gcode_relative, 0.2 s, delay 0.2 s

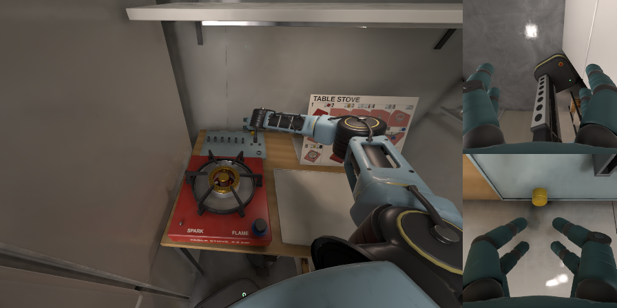R 682 -440 925, 67 -37 -64, 48 87 0, 31, tips 19 -23 131, 19 24 131, -19 23 131, -19 -23 131. L 157 459 1133, -5 7 -100, 83 -55 -8, 112, tips 19 66 131, 19 -66 131, -19 -66 131, -19 66 131. Base. Head -26 45. Camera 125 -36 1399, 63 -31 -71, -44 -90 0

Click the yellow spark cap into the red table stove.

T1 G91 G1 X-0.3 Y0.1 Z-0.4 A0.0 B0.0 C0.0 S31.0
